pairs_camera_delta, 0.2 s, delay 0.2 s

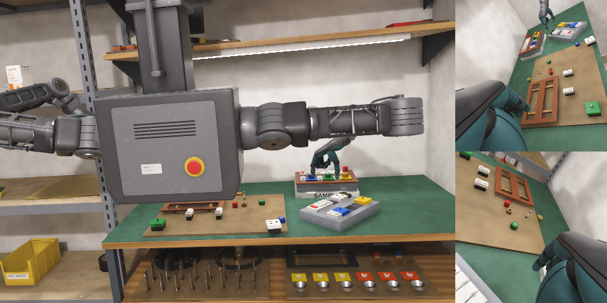R 363 86 1389, 9 98 19, -80 -5 60, 50, tips 15 4 125, 15 94 126, 6 43 74, -10 40 66. L -469 -29 1334, 7 97 22, -91 15 -38, 96, tips 15 12 123, 21 -106 124, 4 -106 125, -13 -107 122. Base. Camera 538, -8 -97 -21

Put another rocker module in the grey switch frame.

R: position x=-58 y=+10 z=-1 rotation rx=-1.0 ry=-17.1 rz=-3.4 grip=-28 thumb thumb_x=+0 thumb_y=+15 thumb_z=-1 index index_x=+0 index_y=-14 index_z=+0 middle middle_x=+0 middle_y=+0 middle_z=+0 ring ring_x=+0 ring_y=+0 ring_z=-2 | L: position x=+0 y=+0 z=+0 | base forward=+0 left=+0 turn_left=+0.0
